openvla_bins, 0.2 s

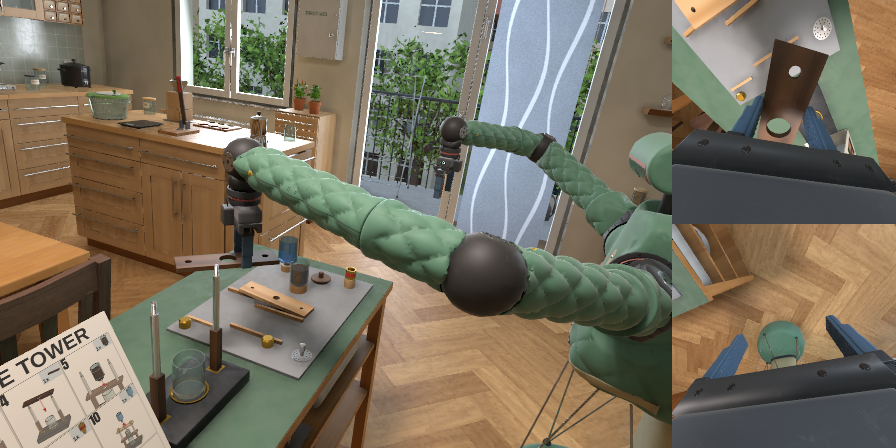R 364 -112 1553, -9 93 35, 51 -26 82, 110. L -198 68 966, -10 93 35, 41 36 -84, 55. Base. Camera 660, 10 -93 -35

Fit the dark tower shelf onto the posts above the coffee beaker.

128 128 128 128 128 128 255 123 110 96 132 93 114 101 128 128 128
